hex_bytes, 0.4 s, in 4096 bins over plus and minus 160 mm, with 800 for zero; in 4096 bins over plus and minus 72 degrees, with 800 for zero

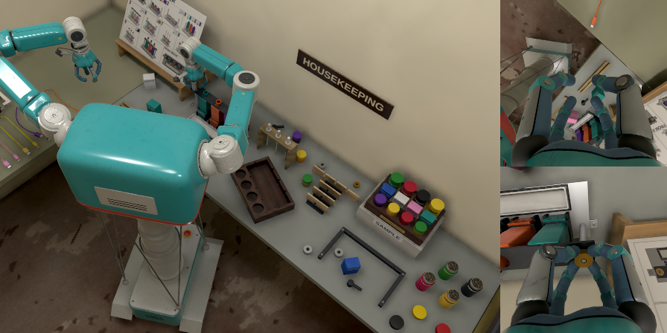R -169 1404 1346, 3 100 5, 2 -5 100, 19, tips 0 -16 121, 16 0 122, 0 17 122, -17 0 122. L -554 1274 1259, 1 100 -1, -67 1 75, 35, tips 0 24 123, 24 0 123, 0 -24 123, -24 0 123. Base. Camera 1545, 3 83 56, 100 -4 0

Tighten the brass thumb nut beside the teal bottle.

804801800804807AAAF78800800800800800800800800800800800800800800800800800800B94800800800800800800800800800800800800800800800
